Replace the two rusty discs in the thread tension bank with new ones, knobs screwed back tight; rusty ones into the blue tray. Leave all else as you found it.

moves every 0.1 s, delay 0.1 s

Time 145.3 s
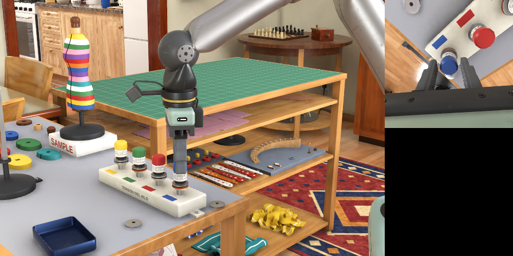C516 R491591498500600500486500599037e568497528

R500500500500504500500
R500500500500523500500
R500500500500544500500
R500500499500552500500
R500499500500554500500
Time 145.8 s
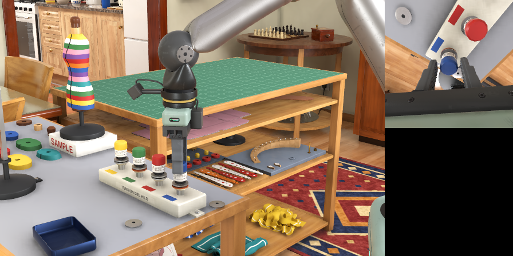C516 R491591498500600500521500598037e569496525

R500500500500554500500
R500500500500554500500
R500500500500554500500
R500499500500554500500
R500500500500554500500
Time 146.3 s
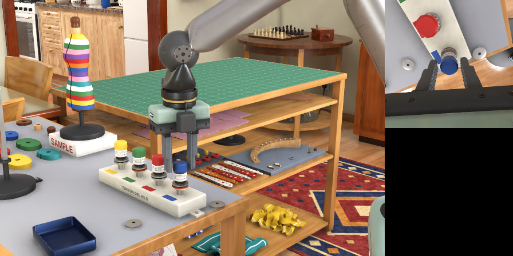C516 R491591498500600500595500531037e570493516

R500500500500554500500
R500500500500554499500
R500500500500554499500
R500500500500555500500
R500500500500554500500
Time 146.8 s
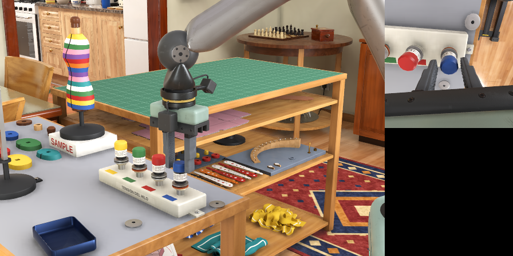C516 R490591498500600500575500433037e570492510

R500500500500554500500
R500500500500554500500
R501500500500554500500
R500500500500554500500
R500500500500554500500
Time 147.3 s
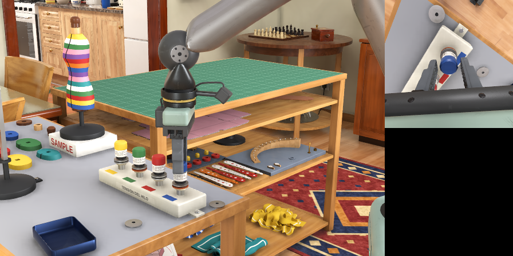C516 R491591498500600500480500402037e571491504

R500500500500554500500
R500500500500554500500
R500500499500554500500
R500500500500554500500
R500500500500555500500
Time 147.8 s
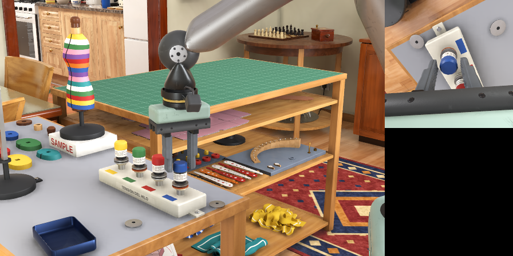C516 R491591498500600500405500468037e571491499

R500500500500554500500
R500500500500554500500
R500500500500554500500
R500500500500554500500
R500500500500554500500
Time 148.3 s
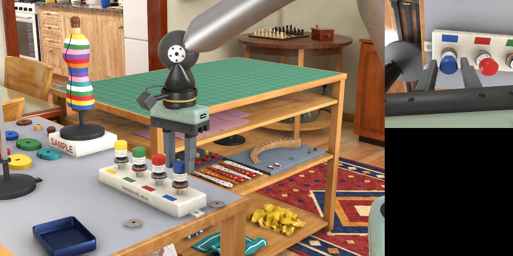C516 R491591498500600500425500567037e571491494

R500500500500550500500
R500500500500531500500
R500500500500511500500
hold
R500500500500499500462
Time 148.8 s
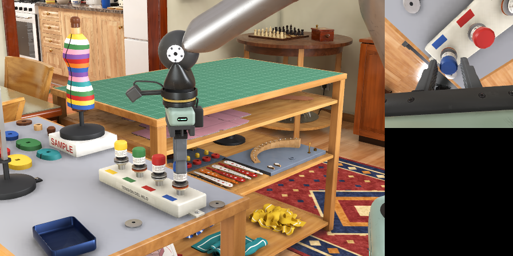C516 R491591498500600500486500599037e571492491

hold
hold
hold
R500500500500496500500
R500500500500477500500
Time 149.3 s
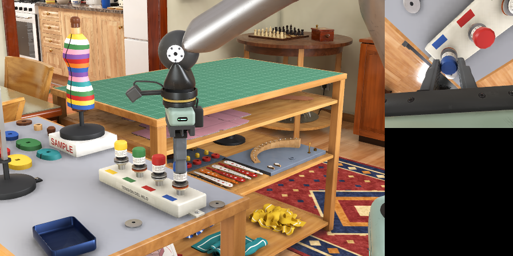C516 R491591498500600500485500599027e571492491

R500500500500456500500
R500500500500448500500
R500500500500446500500
R500500500500445500500
R500500500500446500500
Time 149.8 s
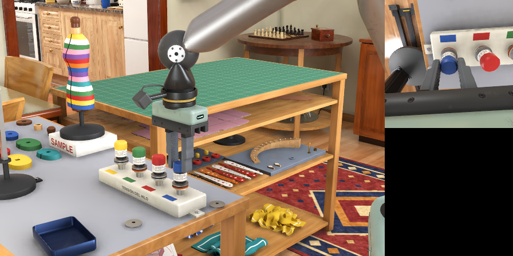C516 R491591498500600500421500561027e571491495

R500500500500446500500
R500500500500446500500
R500500500500446500500
R500501500500446500500
R499501500500446500500e500501513
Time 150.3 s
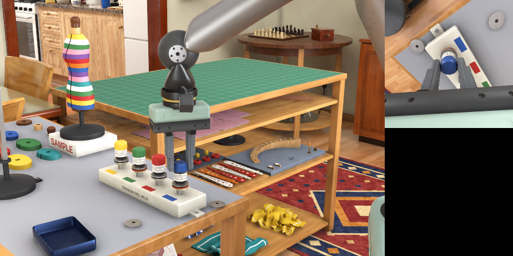C516 R491591498500600500408500462027e571491499

R499501500500446500500
R499501500500445500500
R499501500500445500500
R499501500500446500500
R499501500500446500500
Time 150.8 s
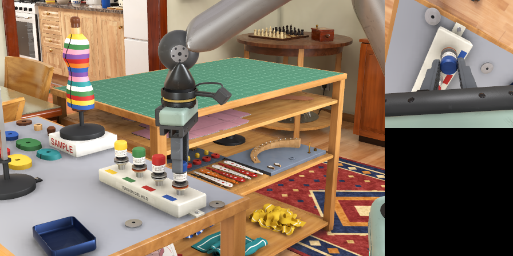C516 R491591498500600500487500401027e571491505

R499501500500446500500
R499501500500446500500
R499501500499446500500
R499501500500445500500
R499501500500445500500
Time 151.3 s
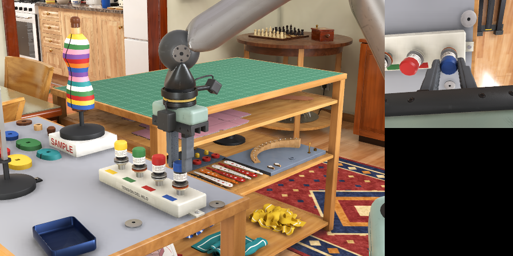C516 R491591498500600500579500439027e571492510

R499501500500446500500
R500501500500446500500
R500501500500446500500
R500501500500446500500
R500501500500446499500
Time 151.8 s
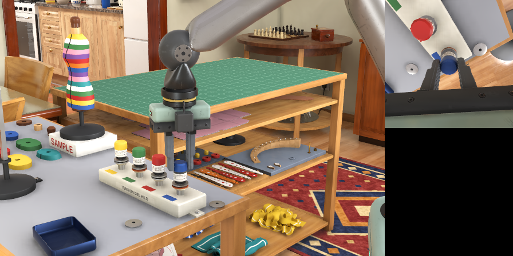C516 R491591498500600500593500538027e570493517

R500501500500446500500
R500501500500446500500
R500501500500446500500
R500501500500448500500
R500501500500461500500e496508519
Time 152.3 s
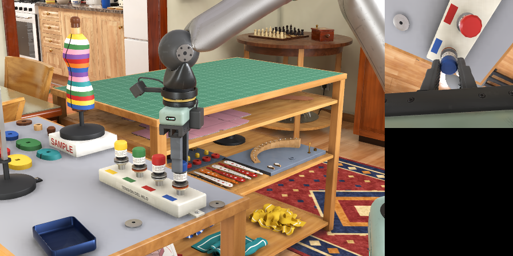C516 R491591498500600500514500599027e569496524

R500500500500474500500e496510522
R500499500500480500500e495513525
R500497500500482500500e494518530
R500498500500489500500e495514522
hold
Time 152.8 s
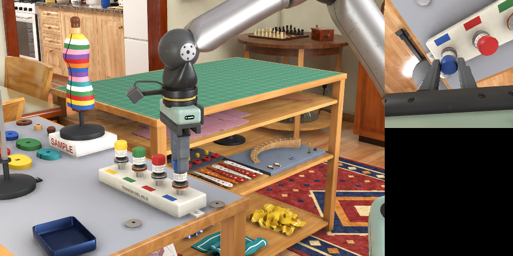C516 R491590498500600500460500592027e567502538

R500500499
hold
hold
R500497500
R499494500500501500500
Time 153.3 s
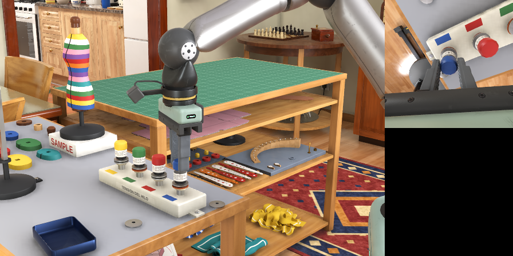C516 R491590498500600500457500590027e566503540

R494493499500505500500e495506504
R487494499500510500500e488512506
R477502499500517500500e480513499
R469510497500524500500
R462516497500529500500
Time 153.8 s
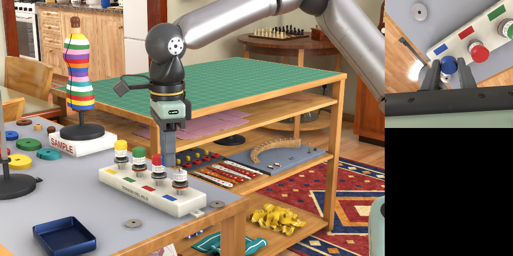C516 R483588497500600500477500597027e562507540

R458517497500533500500
R455518496500534500500
R455518496501534501500
R455517497501535501500
R456517497500534501500
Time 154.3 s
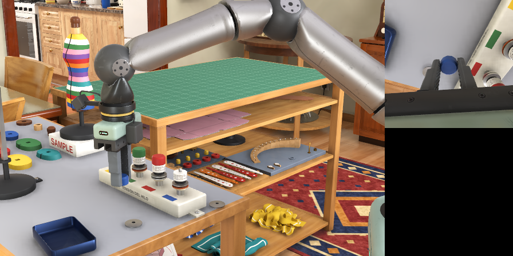C516 R459598495501600500539500592027e543520529

R458517497500532501500
R462516497501529501500
R472517498501522501500
R482518499500514501500
R491515500500507500500
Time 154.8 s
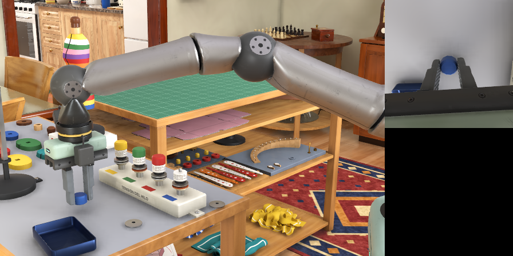C516 R440607493500600500580500560027e528538515

R497512500500502500500
R500506500
hold
R500501500
hold
R500501500500500500512
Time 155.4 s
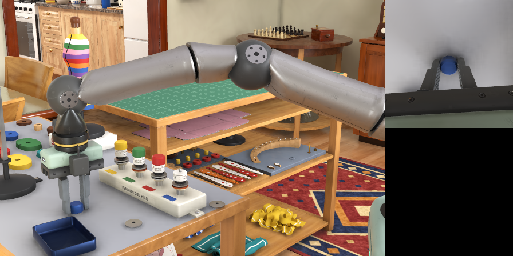C516 R439611493500600500582500557027e526542514

hold
hold
hold
R500498500
R500490500
R501482500500501500500
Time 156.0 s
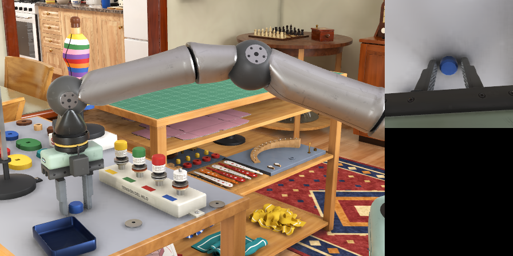C516 R439611493500600500582500557039e526542514

R508479500500506500500
R517480501500513500500
R530482503500523500500
R542484503500532500500
R550483504500538500500
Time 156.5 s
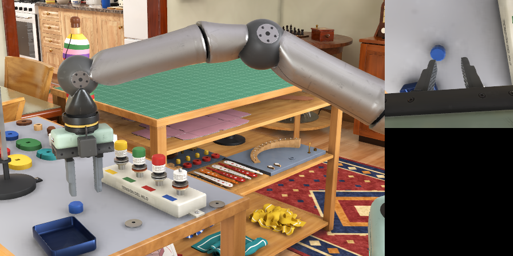C516 R446601494500600500592500539039e533529517

R552483504499540499500
R553483505499540499500
R552483505500540499500
R550483503500538499500
R545486503500535499500
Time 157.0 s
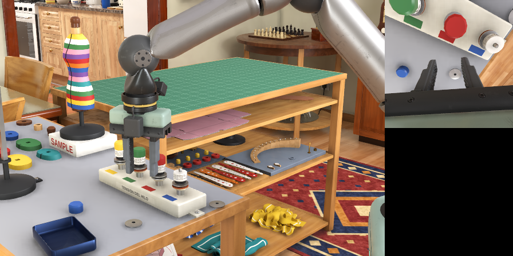C516 R475592497499600500594501466039e557502519

R534495503500526499500
R521505502500517499500
R510516501500508499500
R503521500500502500500
R499516500
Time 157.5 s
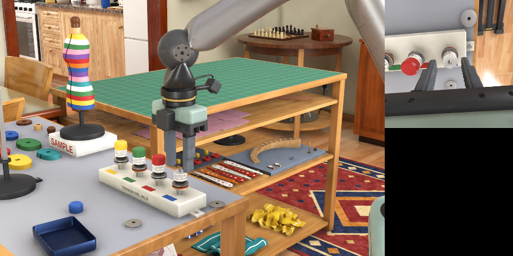C516 R491592498500600500571500429039e570493515

R500506499500500500460
hold
hold
hold
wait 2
R500495500
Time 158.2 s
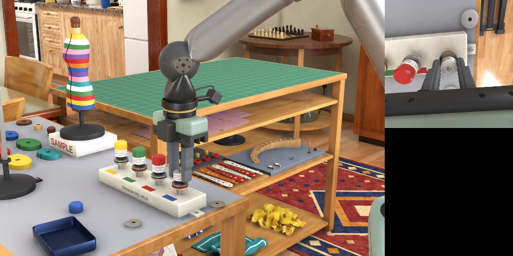C516 R491596498500600500570500429026e568494515

R500490500
R500484500
R499482500
R494486498
R486493495
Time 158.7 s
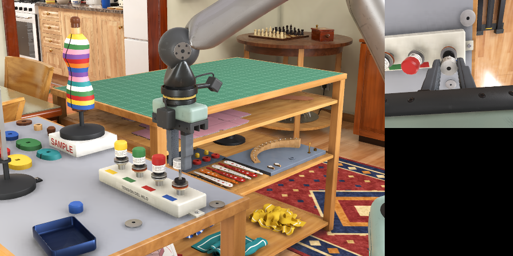C516 R490589498500600500571501429026e571492515

R477504491
R469513489
R463519486
R459521485
R457522484
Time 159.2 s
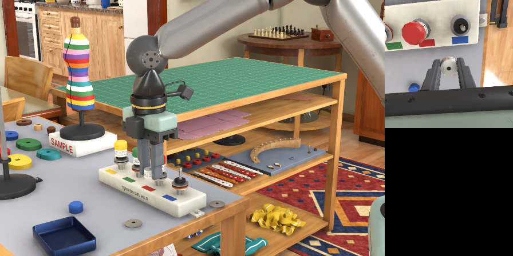C516 R474594492501600500571500429026e558500514

R457521484
R460520484
R463519486
R472520490
R483520493
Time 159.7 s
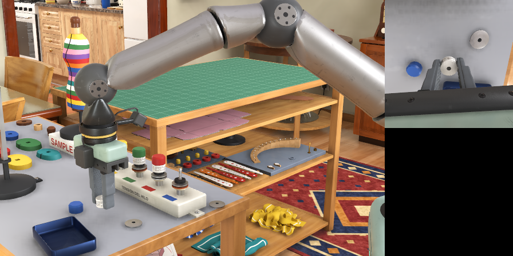C516 R453605483501600500571500429026e537520508

R492516497
R497511499
R500506500
hold
hold
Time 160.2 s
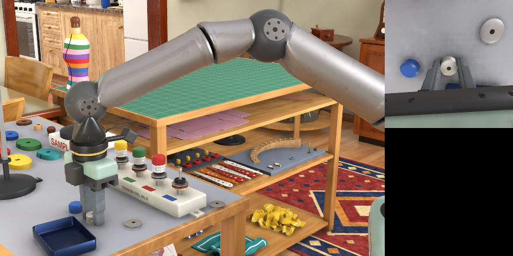C516 R450612482500600500571500429026e533526506

R500501501500500500513
hold
hold
hold
R500495500
R500485500e502497503
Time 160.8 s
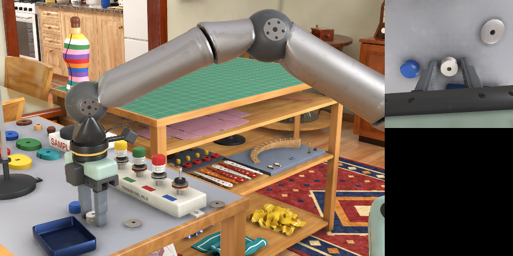C516 R450612482500600500571500429039e533526506

R503479501
R509480503
R518481506
R529483511
R537484514499500500497
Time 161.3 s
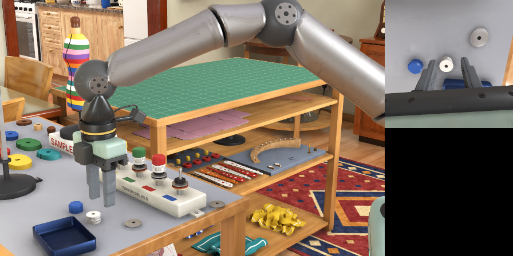C516 R456601484500600501571501429039e538520509

R541483515499500499497
R543482516500500499500
R543482516
R541483516
R538485515
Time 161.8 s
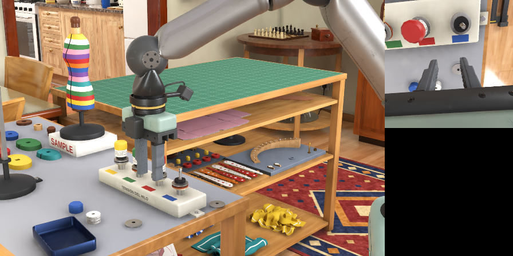C516 R479592493500600500571500429036e558501515

R530490511
R521500507
R511510504
R504518502
R501520501
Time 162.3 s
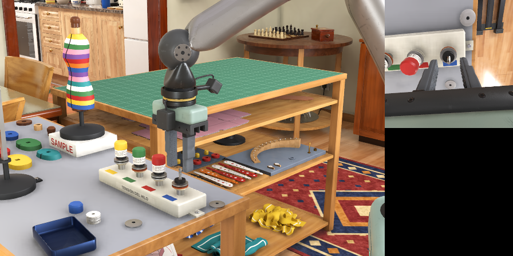C516 R491592498500600500571500429036e570493515

R500516500
R500509500
R500504500
hold
R500500500500500500464
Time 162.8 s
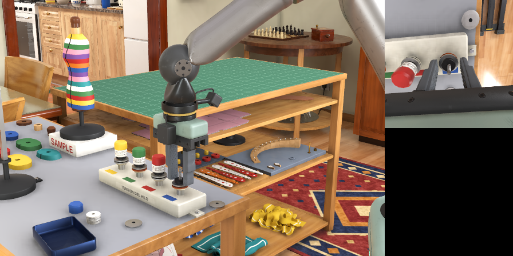C516 R491598498500600500571500429036e568494516

hold
hold
hold
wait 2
R500494500
R500487500
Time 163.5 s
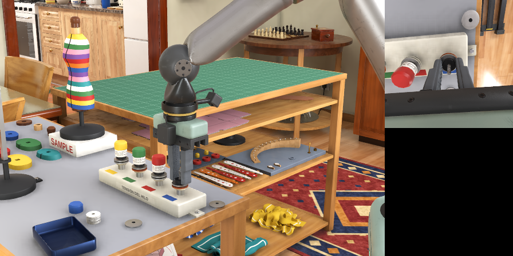C516 R491597498500600500571500429022e568494516

R500481500
R498477500
R494476501
R486478502
R477491503
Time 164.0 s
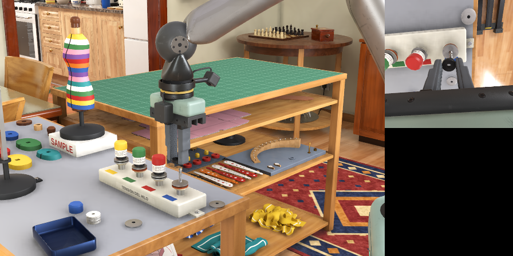C516 R489586499500600500571500429022e571492515

R468506505
R461516506
R458519505
R456520506
R457521506
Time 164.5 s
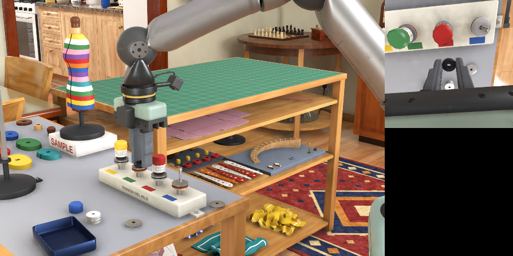C516 R469591501501600500571499429022e555503517

R460525506
R465530505
R476533504
R488533502
R496524500e493512504
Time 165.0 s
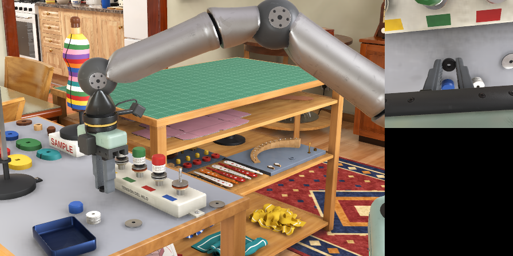C516 R451607503501600500571499429022e537522517

R499514500
R500506500
R500502500
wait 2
R500501500500500500513
hold
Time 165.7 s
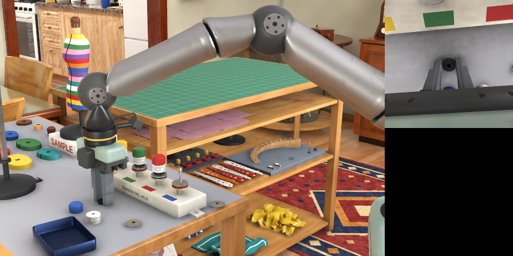C516 R451612503500600500571500429022e535525518

hold
hold
R500498500
R500493500
R503484500
R508475499
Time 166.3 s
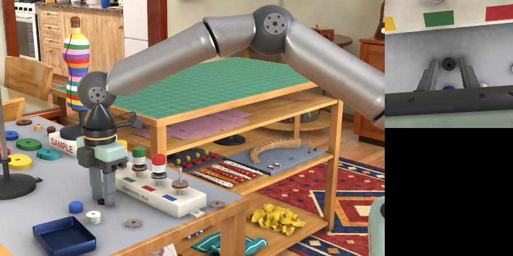C516 R451611503500600500571500429035e536525518

R517472497500500500503
R528474496
R535476495
R539476494
R540475494500500500503
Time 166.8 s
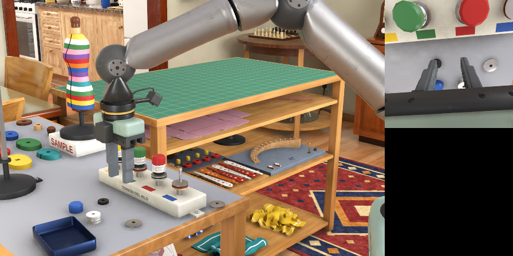C516 R462597502500600500571500429038e547511518

R540475495
R539478494
R538482495
R532495495
R522514496
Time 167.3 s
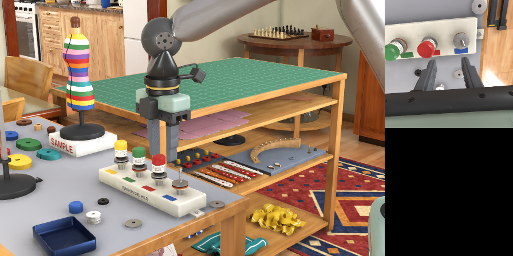C516 R484584499499600500571501429041e568494516

R512527499500500499503
R505529500
R501524499
R500518500
R500511500
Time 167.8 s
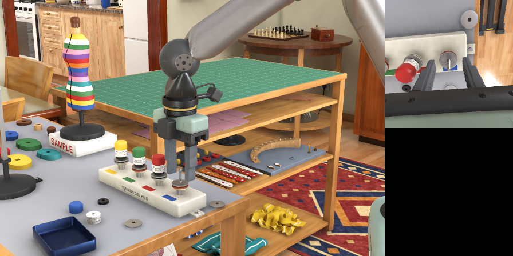C516 R491596498500600500571500429044e568494516

R500505500
R500502500
hold
R500500500500500500460
R500500500500500500460
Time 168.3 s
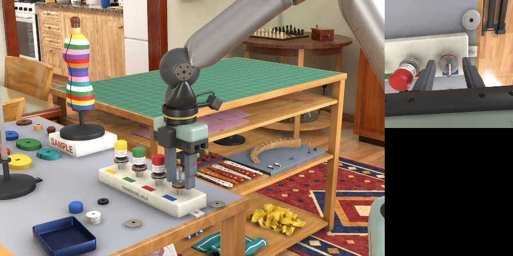C516 R491599498500600500571500429044e567495516

R500500500500500500465
hold
hold
hold
R500492500
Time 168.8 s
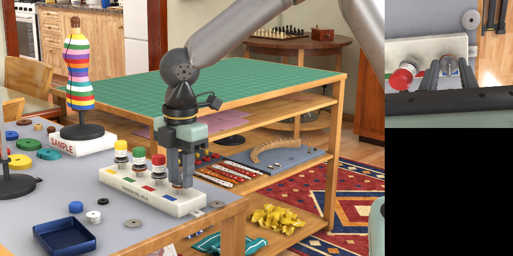C516 R491599498500600500571500429031e567495516

R500484500
R500479500
R499477500
R494482499
R487491498
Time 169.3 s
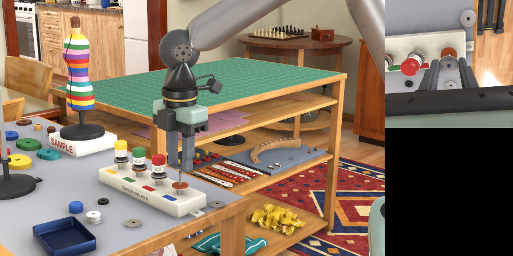C516 R490590498500600500571501429031e571493515

R478504496e479512507
R470514494e469519507
R463520494
R460521493
R461524493
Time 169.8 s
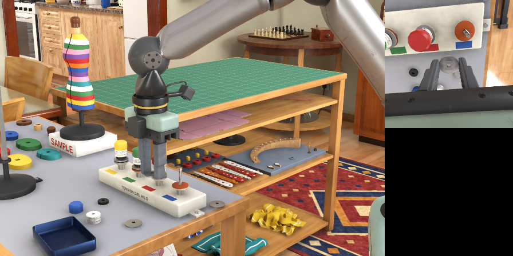C516 R475595495500600500571500429031e558501517

R465526494
R475529496
R486530498
R495523499
R499514499
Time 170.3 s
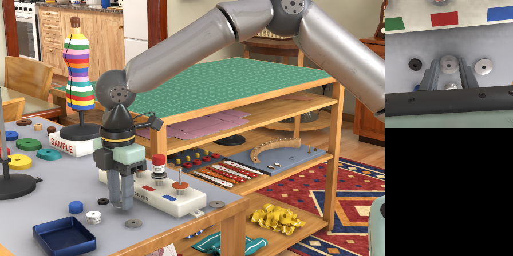C516 R461610493500600500571500429031e542515515

R500506500
hold
R500502501
hold
R500500500
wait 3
R500500500500500500512
hold
